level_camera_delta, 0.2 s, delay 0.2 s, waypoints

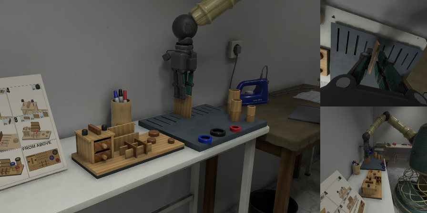R 87 273 1113, 1 100 0, 76 -1 65, 18. Camera 377, 1 28 96, 100 -2 0

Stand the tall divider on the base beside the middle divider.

R500509500502499501500
